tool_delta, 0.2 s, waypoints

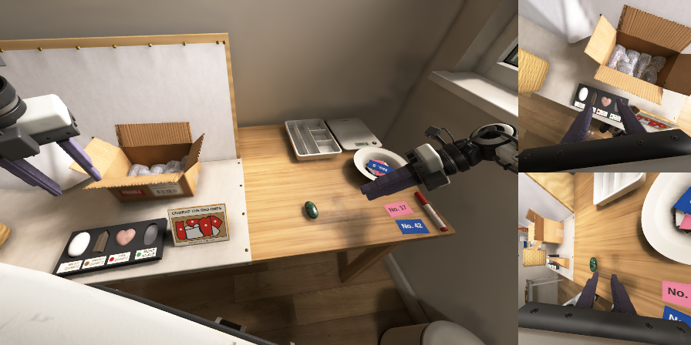R 307 438 320, -71 70 1, 70 71 -1, 30. L -367 295 244, -15 98 13, 80 5 59, 56. Base. Head 15 48. Camera 531, 0 74 67, 100 0 0

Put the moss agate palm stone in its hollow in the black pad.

R500500500500500500500 L463566499498496510500 B500500500
